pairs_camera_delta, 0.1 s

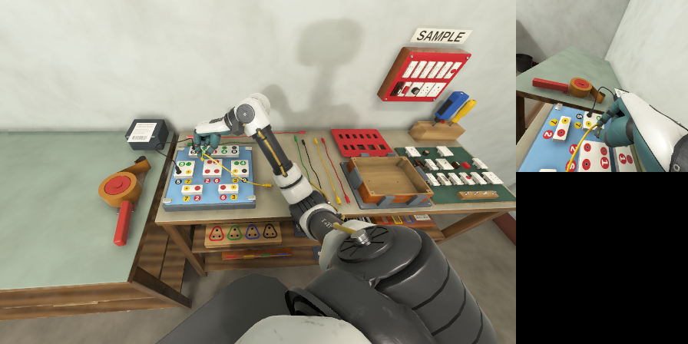R -173 -56 614, -35 74 57, -93 -36 -10, 0, tips 14 39 125, 16 55 126, 7 44 66, -10 42 59, -21 41 53. Base. Head -38 46. Camera 578, 5 -64 -77

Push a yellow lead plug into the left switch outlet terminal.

position x=-25 y=+23 z=-31 rotation rx=-11.2 ry=+6.9 rz=-1.9 thumb thumb_x=+1 thumb_y=+9 thumb_z=-3 index index_x=+1 index_y=-8 index_z=-2 middle middle_x=+0 middle_y=+0 middle_z=+1 ring ring_x=+0 ring_y=+0 ring_z=+0 little little_x=+0 little_y=+0 little_z=+0 | base forward=+0 left=+0 turn_left=+0.0
